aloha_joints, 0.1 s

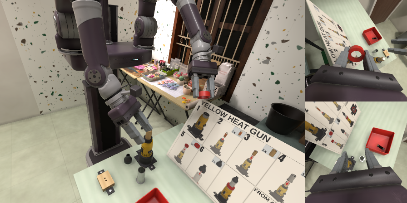R joints 3 24 50 88 127 29 22, 536 -123 1024, 57 37 -73, 54 -84 0, 52. L joints 1 -1 73 64 81 25 73, 564 108 1123, 59 -40 -70, -56 -83 0, 45. Torso joints 854. Base. Camera 817 -342 1363, -65 55 -52, 60 80 10
[0.021, -0.024, 1.282, 1.120, 1.420, 0.429, 1.282, 0.48, 0.045, 0.421, 0.864, 1.530, 2.213, 0.514, 0.391, 0.56, 0.854, 0.000, 0.000, 0.000]

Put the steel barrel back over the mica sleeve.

[0.021, -0.024, 1.281, 1.121, 1.419, 0.429, 1.282, 0.37, 0.067, 0.570, 0.922, 1.382, 2.277, 0.555, 0.297, 0.56, 0.854, 0.000, 0.000, 0.000]
